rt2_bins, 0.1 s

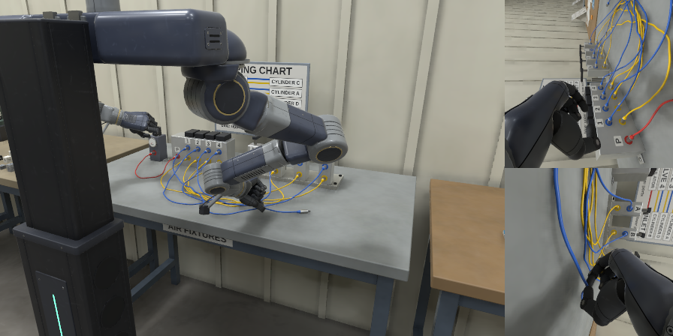R 418 -178 877, 38 -67 -64, 87 50 0, 0, tips 18 38 106, 20 52 108, 7 45 63, -10 43 56, -22 42 51. L 572 353 1012, 77 -13 -63, -1 98 -21, 12, tips 17 -28 107, 18 -66 108, 6 -44 74, -10 -40 66, -22 -39 59. Base. Camera -538 -563 1366, 86 39 -33, 41 -91 0

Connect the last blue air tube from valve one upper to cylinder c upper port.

0 128 128 128 128 128 128 255 128 122 130 127 135 130 128 128 131 128 128 129 128 127 129 128 128 128 128 128 128 223 128 128 128 128 128 128 128 128 128 128 128 128 128 128 128 128 128 128
